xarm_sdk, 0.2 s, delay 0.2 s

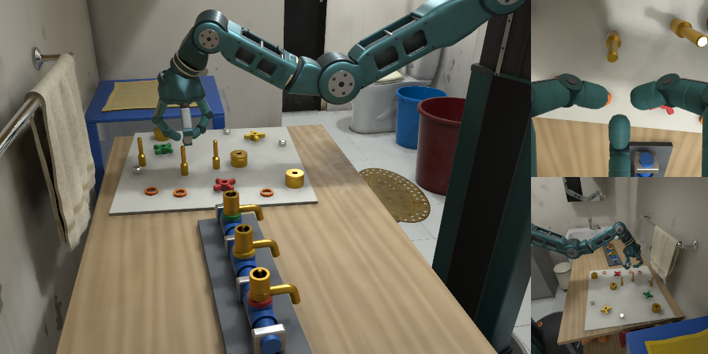R 615 -287 101, -1 1 -100, -68 73 1, 22, tips 0 -20 137, 16 9 136, -16 9 136. Base. Camera 968 602 504, -47 -75 -46, -85 53 0
arm.set_servo_cartesian([614.7, -287.1, 100.8, 179.5, 0.0, -137.0])
arm.set_gripper_position(124)
arm.move_thumb(0.0, -19.5, 136.8)
arm.move_index(16.4, 9.5, 136.0)
arm.move_middle(-16.4, 9.5, 136.1)
base.move(0.0, 0.0, 0.0)

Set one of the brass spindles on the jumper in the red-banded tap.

arm.set_servo_cartesian([611.4, -317.7, 98.5, 180.0, 0.1, -135.0])
arm.move_index(16.4, 9.6, 136.0)
arm.move_middle(-16.5, 9.6, 136.1)
base.move(-0.2, 0.0, 0.0)
